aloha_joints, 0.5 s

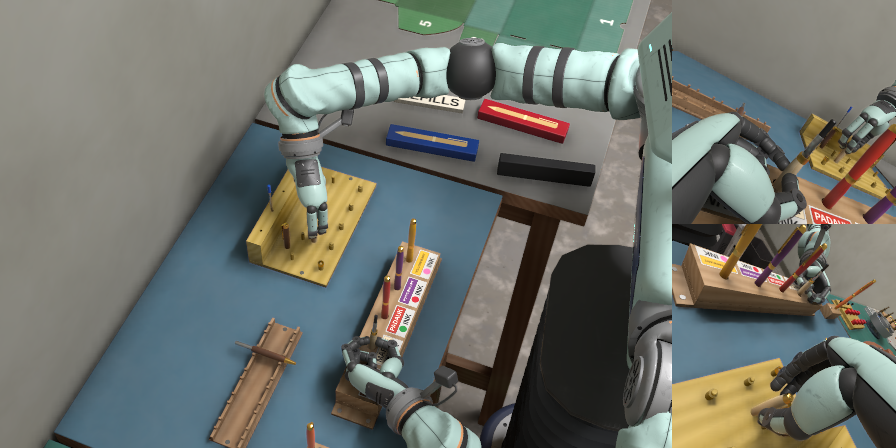R joints 79 31 -47 61 135 -106 -37, 562 -53 913, 0 0 -100, -37 93 0, 18, tips 13 24 105, 18 54 105, 4 55 105. L joints 14 64 -33 131 4 -18 142, 433 130 913, 17 -96 -23, -98 -18 2, 0, tips 15 -29 90, 16 -47 91, 5 -37 54. Torso joints 205. Base. Camera 319 777 1999, 15 -60 -78, -97 -24 0
[0.249, 1.126, -0.568, 2.291, 0.069, -0.314, 2.477, 0.01, 0.015, -0.029, 0.090, 0.016, -0.047, 0.091, 0.005, -0.037, 0.054, 1.374, 0.543, -0.821, 1.067, 2.355, -1.855, -0.645, 0.22, 0.013, 0.024, 0.105, 0.018, 0.054, 0.105, 0.004, 0.055, 0.105, 0.205, 0.000, 0.000, 0.000]

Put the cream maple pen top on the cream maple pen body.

[0.248, 1.126, -0.567, 2.291, 0.069, -0.313, 2.477, 0.00, 0.015, -0.032, 0.089, 0.016, -0.043, 0.089, 0.005, -0.037, 0.054, 1.373, 0.543, -0.821, 1.070, 2.353, -1.853, -0.643, 0.12, 0.013, 0.030, 0.105, 0.018, 0.051, 0.105, 0.004, 0.050, 0.105, 0.205, 0.000, 0.000, 0.000]
